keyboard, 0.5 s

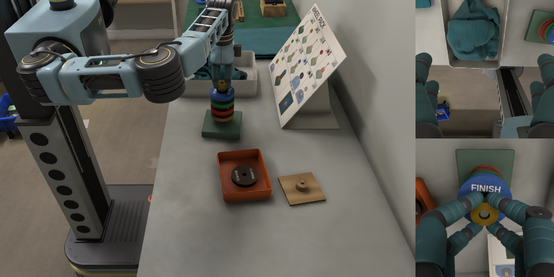R 28 540 861, 0 100 -1, 12 1 99, 2, tips 19 -9 130, 19 10 130, -19 9 130, -19 -10 130. L 37 319 1109, 0 100 0, -1 0 -100, 112, tips 19 66 131, 19 -66 131, -19 -66 131, -19 66 131. Base. Camera 716, -2 66 75, 100 3 0

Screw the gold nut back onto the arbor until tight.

R> q47 z20 thumb -1 -10 1 index 0 9 1 middle 0 10 2 ring 0 -9 2
